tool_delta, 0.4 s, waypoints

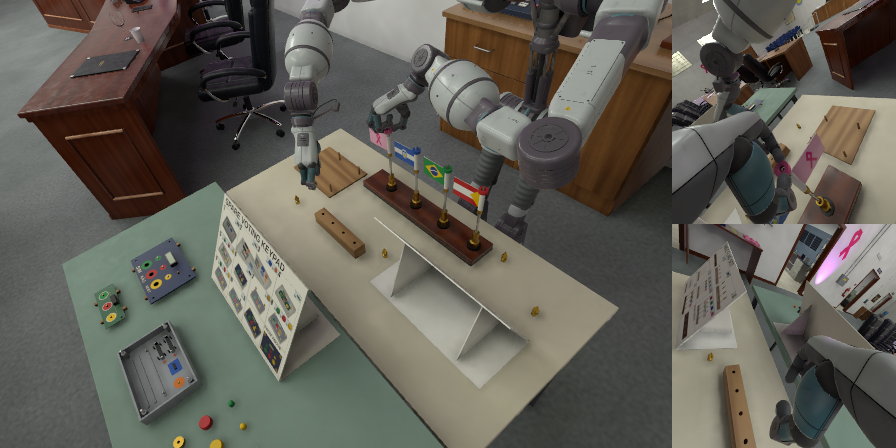R -177 779 911, -1 100 1, -14 1 -99, 19, tips 25 31 133, 25 86 136, 9 54 93. L 62 742 1064, -4 100 1, 99 4 12, 10, tips 25 -36 133, 26 -77 135, 9 -55 81. Base. Camera 1017, -10 73 68, 99 14 0

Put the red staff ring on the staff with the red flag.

R500500500500500500501t500500500i500500500m500500500 L499501504500500500490t501496499i501503499m500500500 B500500500
